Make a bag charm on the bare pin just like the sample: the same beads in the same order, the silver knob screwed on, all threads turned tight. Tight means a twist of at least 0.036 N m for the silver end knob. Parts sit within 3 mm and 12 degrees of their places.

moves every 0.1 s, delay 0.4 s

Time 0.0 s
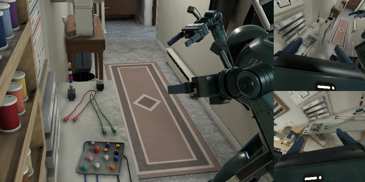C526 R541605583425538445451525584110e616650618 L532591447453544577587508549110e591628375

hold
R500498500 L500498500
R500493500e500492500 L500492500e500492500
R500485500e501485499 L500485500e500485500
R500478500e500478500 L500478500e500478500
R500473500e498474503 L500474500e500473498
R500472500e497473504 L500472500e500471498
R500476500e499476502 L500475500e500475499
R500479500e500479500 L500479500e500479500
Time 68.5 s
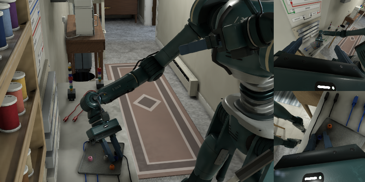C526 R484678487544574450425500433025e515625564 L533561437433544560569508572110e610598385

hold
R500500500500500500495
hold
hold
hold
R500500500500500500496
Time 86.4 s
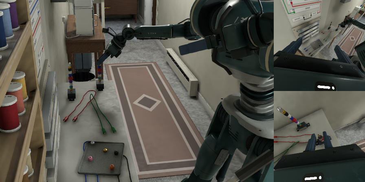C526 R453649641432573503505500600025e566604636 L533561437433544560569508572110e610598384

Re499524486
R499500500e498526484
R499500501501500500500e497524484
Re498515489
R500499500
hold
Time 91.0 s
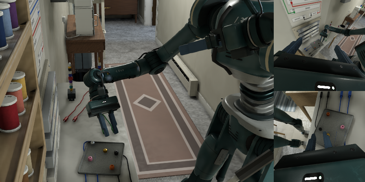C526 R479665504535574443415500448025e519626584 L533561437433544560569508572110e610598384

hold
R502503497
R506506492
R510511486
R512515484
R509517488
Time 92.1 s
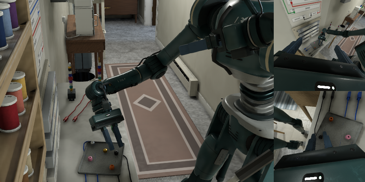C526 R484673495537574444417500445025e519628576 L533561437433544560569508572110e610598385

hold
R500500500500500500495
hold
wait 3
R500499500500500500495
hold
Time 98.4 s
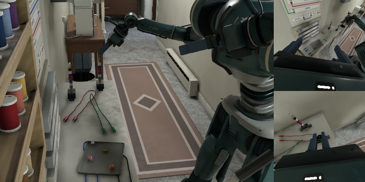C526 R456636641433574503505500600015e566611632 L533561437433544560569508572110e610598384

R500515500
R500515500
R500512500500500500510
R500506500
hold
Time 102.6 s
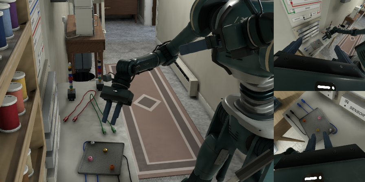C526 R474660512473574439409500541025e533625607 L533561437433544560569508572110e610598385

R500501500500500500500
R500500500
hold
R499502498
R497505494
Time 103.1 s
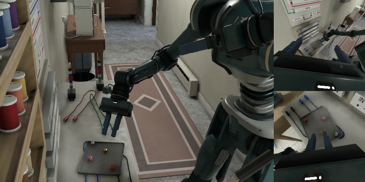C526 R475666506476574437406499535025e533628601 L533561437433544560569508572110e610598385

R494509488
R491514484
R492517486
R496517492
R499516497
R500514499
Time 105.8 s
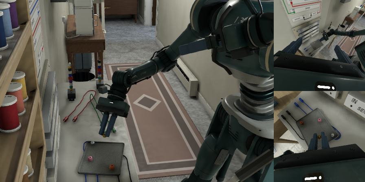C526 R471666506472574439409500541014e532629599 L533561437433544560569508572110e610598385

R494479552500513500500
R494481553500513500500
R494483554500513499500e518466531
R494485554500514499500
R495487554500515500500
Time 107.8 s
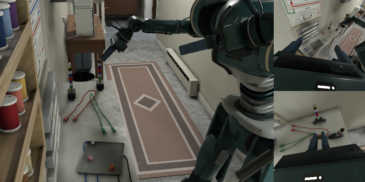C526 R461635623433574492489500599014e571601637 L533561437433544560569508572110e610598385

R500500509500503500500
R500500503
hold
hold
R495500500
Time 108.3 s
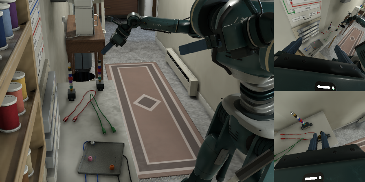C526 R460635640433574502504500600014e571602637 L533561437433544560569508572110e610598385

R491501501
R487503501
R485505502
R489506501
R495508500e496495502
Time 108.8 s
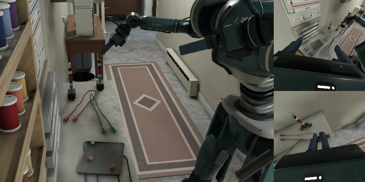C526 R458635641433574503505500600014e570602637 L533561437433544560569508572110e610598384

R499509500e499498501
R500509500
R500508500
R500508499500500500510
R500505500
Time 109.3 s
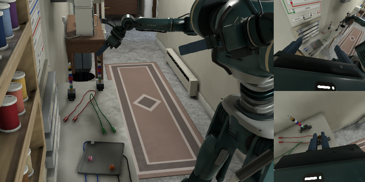C526 R453638641433574503505500600014e565599638 L533561437433544560569508572110e610598385

hold
R501501500
hold
hold
hold
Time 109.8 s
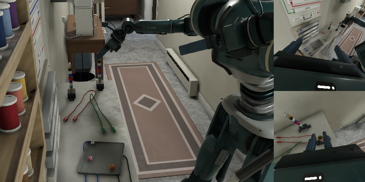C526 R453642641433574503505500600024e565600638 L533561437433544560569508572110e610598384

Re500506497
R499499500e499519491
Re498528486
Re496531483
R500499501501500500500e495531481
Re492530479
R499499501e490529477
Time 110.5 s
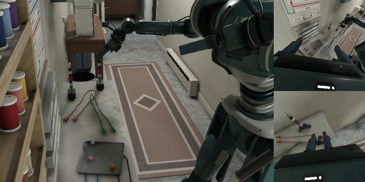C526 R453642641433574503505500600024e565603636 L533561437433544560569508572110e610598385

Re488527475
Re489522477
hold
hold
hold
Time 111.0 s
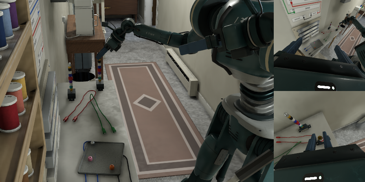C526 R453642641433574503505500600024e562619626 L533561437433544560569508572110e610598384

R505498500
R512495499
R522490494500499500500
R526486486501497499500
R518484470502493496500e508500502
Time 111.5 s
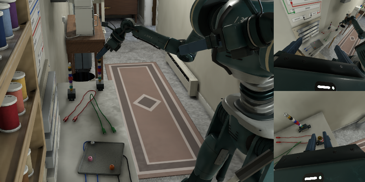C526 R453642641433574503505500600024e559624620 L533561437433544560569508572110e610598385

R506482455504490493500e494494506
R500481447505488492500
R499482446504487492500
R499486445504487492500
R499489444504488492500
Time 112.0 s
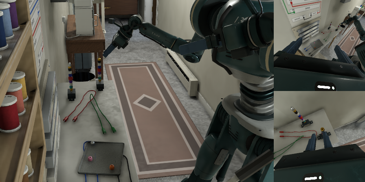C526 R463636635435576501500498600024e565625620 L533561437433544560569508572110e610598384

R499494444504487492500
R500498444504486491500e467484502
R500502444504486491500e465487497
R500505445505486491500e462490490
R500508446505486491500e462496483
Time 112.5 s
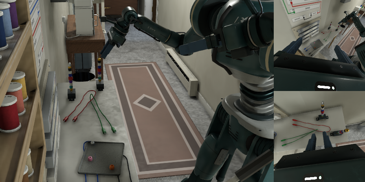C526 R462628607446584495478491597024e555618625 L533561437433544560569508572110e610598385

R499511445504487492500e463503475
R499515445504487492500e465503472
R499517446504487492500e467501471
R500520449504487492500e470500472
R500523450503488493500e473501469
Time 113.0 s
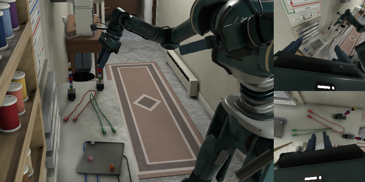C526 R461629578462592492454489588024e537612622 L533561437433544560569508572110e610598384

R499525451503488493500
R499527452504488493500
R499530453504489493500
R499531455504489494500
R499533456503489494500
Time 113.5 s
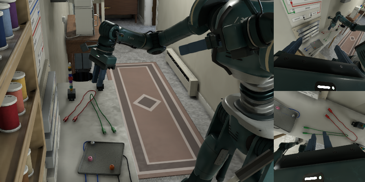C526 R461639551478597492433491574024e520613607 L533561437433544560569508572110e610598384

R499533458503490494500
R499532462503491495500
R499527468502492496500
R500520477502495497500
R500512486501497498500
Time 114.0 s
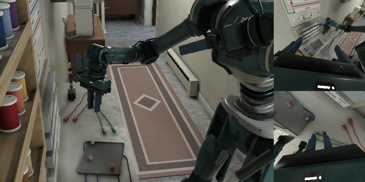C526 R460654526492600496419495558024e511616585 L533561437433544560569508572110e610598385

R500505494
hold
R500501500
hold
hold
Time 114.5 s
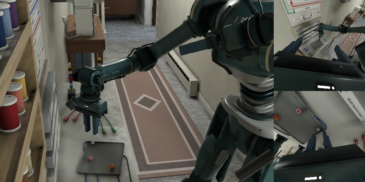C526 R460667512500600500412500548024e508617569 L533561437433544560569508572110e610598385

R500503500
R501508499
R501513499
R501515498
R501516499
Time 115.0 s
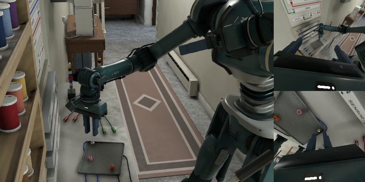C526 R460667511500600500412500548024e508617569 L533561437433544560569508572110e610598385

R501515499
R500513500
R500510500
hold
hold
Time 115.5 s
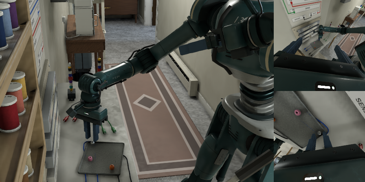C526 R460674511500600500412500548024e509618568 L533561437433544560569508572110e610598385

hold
R500500501500500500492
hold
hold
R500500500500500500493
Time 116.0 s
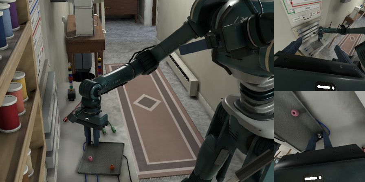C526 R460678510500600500412500548024e510619567 L533561437433544560569508572110e610598385

hold
hold
hold
R500500500500500500494
hold
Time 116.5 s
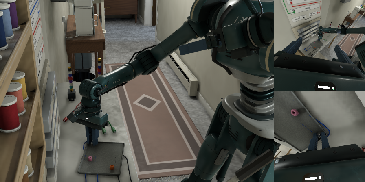C526 R460678511500600500412500548014e510619567 L533561437433544560569508572110e610598385

hold
R500494500e501502499
R499486501
R499476508
R499469519500499500500
R498467533500496500500
R497469544500493499500
R497471550500488499500
R497472551501485499500
R497474551501483500500e505486539
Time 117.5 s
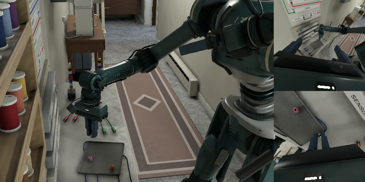C526 R460669514499600500412500547014e509618572 L533561437433544560569508572110e610598385

R496475552500483500500
R497479553500483499500
R496480555501483499500
R496483555501482500500
R496485556500482500500
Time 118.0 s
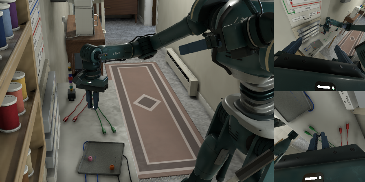C526 R458653539499600500404499527014e510611593 L533561437433543560569508572110e610598385

R496487557500483500500
R496489557500483499500
R496490557501483499500
R496491557501483500500
R496492557500483500500
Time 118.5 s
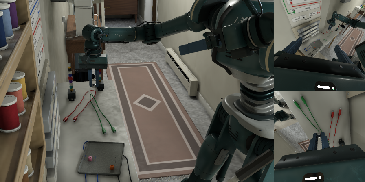C526 R457643568500600500400500495014e516601613 L533561437433543560569508572110e610598385

R495492557500482500500
R495493558501482500500
R496493558501483500500
R496494558501483500500
R496494557500482500500
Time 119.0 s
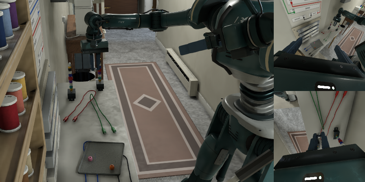C526 R455638598500600500406500465014e524591626 L533561437433543560569508572110e610598385

R496495553500482500500
R496496546501483500500
R497497533501486501500
R498498521501490500500
R499499510501494500500
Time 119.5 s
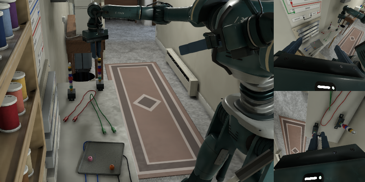C526 R453635628500600500422500438014e528585630 L533561437433544560569508572110e610598385

hold
hold
hold
hold
hold
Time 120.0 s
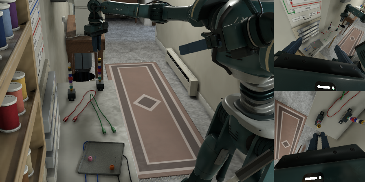C526 R452633643500600500437500422014e526583629 L533561437433544560569508572110e610598385

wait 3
R503504497
R505507494
R507508493
R507508493
R505507495
R502505498
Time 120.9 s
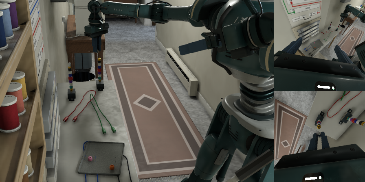C526 R453635642500600500438500422014e526583629 L533561437433544560569508572110e610598385

R500505500
R500505500
R500505500
R500504500
R500503500
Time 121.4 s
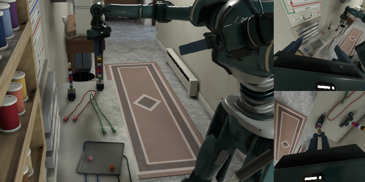C526 R455638640500600500437500422014e530583631 L533561437433544560569508572110e610598385

hold
hold
R500503500500523500506
R500503500500545500500e500505499
R500502500499556500500
R500502500499557500500
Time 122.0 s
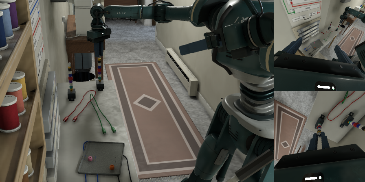C526 R455639640500600500437500422014e530584631 L533561437433543560569508572110e610598385

R500502500500558500500
R500502500500558500500
R500502500500558500500
R500502500500558500500
R500501500500558500500
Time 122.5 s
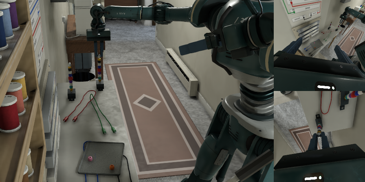C526 R455640640500600500400500492014e530585631 L533561437433544560569508572110e610598384

R500501500500557501500
R500501500500557501500
R500501500500557500500
R500501500500558500500
R500501500500558500500e500505498
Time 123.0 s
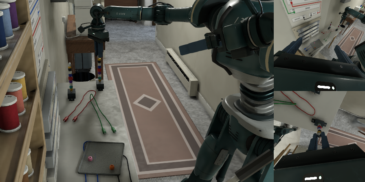C526 R455640640500600500434500575014e529586631 L533561437433544560569508572110e610598384

R500501500500557501500
R500501500500557501500
R500501500500557500500
R500500500499557500500
R499500500499557500500
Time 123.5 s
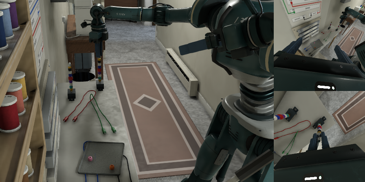C526 R455640640500600500531500595014e530587630 L533561437433544560569508572110e610598384

R499500500500557501500
R500500499500557501500
R500500500500557501500
R500500500499557500500e498506497
R500500500499557500500
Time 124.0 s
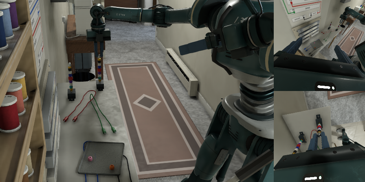C526 R455640640500600500599500513014e529588630 L533561437433544560569508572110e610598384

R500500500500557500500
R500500500500553500510
R500500500500534500507
R500500500500514500500
hold
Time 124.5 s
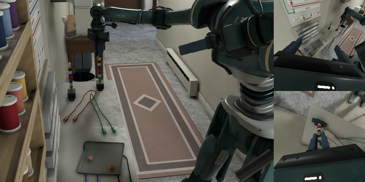C526 R455640640500600500563500422014e529590629 L533561437433544560569508572110e610598385

hold
hold
R500500500500477500500
R500500500500455500500
R500499500500445500500
R500500500500445500500
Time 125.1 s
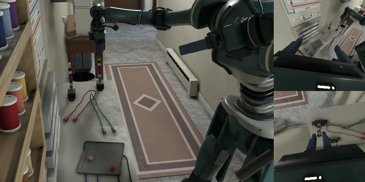C526 R455640640500600500526500403021e529591629 L533561437433544560569508572110e610598385

R500500500501445500500
R500500501501445500500
R500499500500444499500
R500500500500444499500
R500501500500445500500
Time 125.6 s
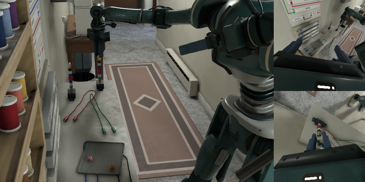C526 R455640640500600500582500443021e529589630 L533561437433544560569508572110e610598385

R500500500500445500500
R500499500500444500500
R500500500501445500500
R500500500501445500500
R500500500500444500500
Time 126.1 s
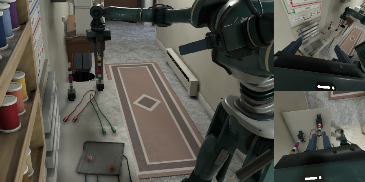C526 R455640640500600500592500538021e530587630 L533561437433544560569508572110e610598385

R500500500500444499500
R500500500500445499500
R500500500500445500500
R500500500500445500500
R500500500500444500500
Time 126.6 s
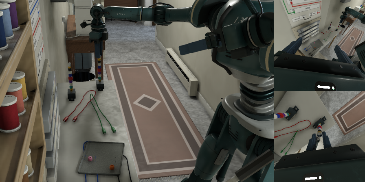C526 R455640640500600500517500598021e530586631 L533561437433544560569508572110e610598385

R500500500500444500500
R500500500500444500500
R500500500501445500500
R500500500501445500500
R500499500500445499500
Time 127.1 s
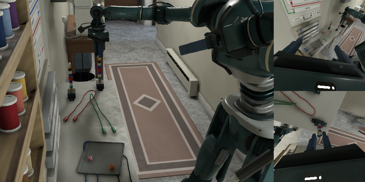C526 R455640640500600500427500568021e530585631 L533561437433544560569508572110e610598385

R500500500500445499500
R500500500500445499500
R500500501500444500500
R500500500500448500500
R500500500500467500500
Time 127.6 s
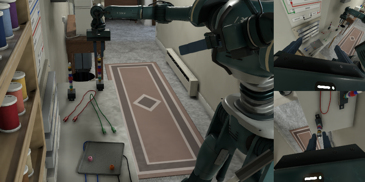C526 R455639640500600500403500475021e530584631 L533561437433544560569508572110e610598385

R500500499500487500500
R500500500
R500500500500500500497
R500500500500500500497
R500500500500500500497
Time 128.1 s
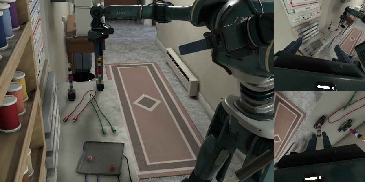C526 R455639640500600500457500410021e530583631 L533561437433544560569508572110e610598385

R500500500500500500497
hold
R500500500500500500497
hold
R500500500500500500497
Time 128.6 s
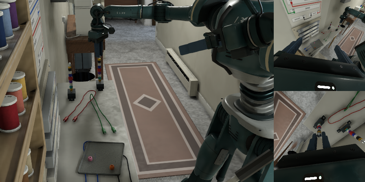C526 R455639640500600500459500409018e530583631 L533561437433544560569508572110e610598385

R500500500500500500497
R500500500500500500497
R500500500500500500497
R500500500500500500497
R500500500500500500497
R500500500500504500497
R500500500500522500497e500504499
R500500500500543500497
R500500500500553500500
R500500500500555500500
R500500500500556500500
